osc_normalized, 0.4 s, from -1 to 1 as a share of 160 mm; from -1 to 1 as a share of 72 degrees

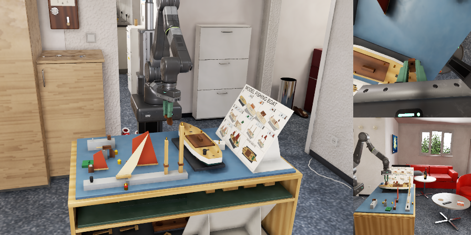R 505 -37 184, 0 -3 -100, -85 -53 1, 15. Base. Camera 1912 -375 713, -90 24 -35, 25 97 3

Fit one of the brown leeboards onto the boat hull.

[0.128, 0.685, -0.028, 0.012, 0.000, -0.260, 0.99, 0.000, 0.000, 0.000]
